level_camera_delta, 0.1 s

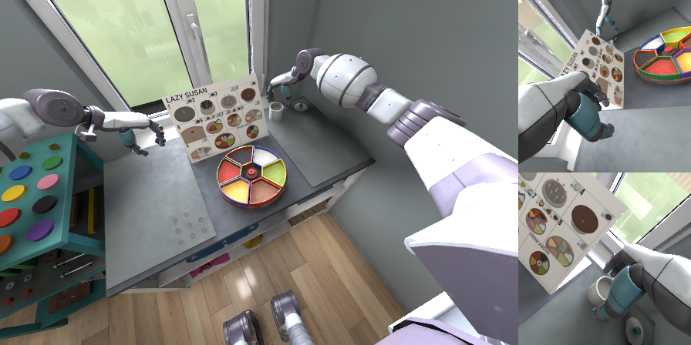R 100 541 787, 1 100 -1, -72 1 70, 89, tips 22 3 153, 30 113 155, 6 113 155. L -396 476 432, 0 100 0, -59 0 -81, 42, tips 22 -27 153, 34 -89 155, 9 -90 155. Base. Head -22 56. Camera 673, 0 83 55, 100 0 0

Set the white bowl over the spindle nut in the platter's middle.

R490513531502519499501t500500500i500500500m500500500 L500500500500500500501t500500500i500500500m500500500 B500500500 E501500
